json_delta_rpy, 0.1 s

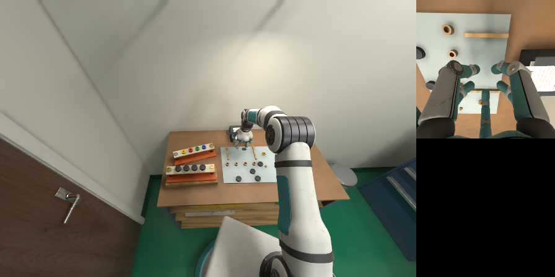R 661 252 959, 0 0 -100, 87 -49 -1, 47, tips 0 -31 147, 30 -10 147, 19 25 146, -18 25 146, -30 -10 146. Base. Camera 15 219 1738, 60 25 -76, 39 -92 0

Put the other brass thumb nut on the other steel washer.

{"arm": {"position": {"x": 7.1, "y": -20.5, "z": -0.7}, "rotation": {"roll": 0.1, "pitch": 0.0, "yaw": 8.7}}}
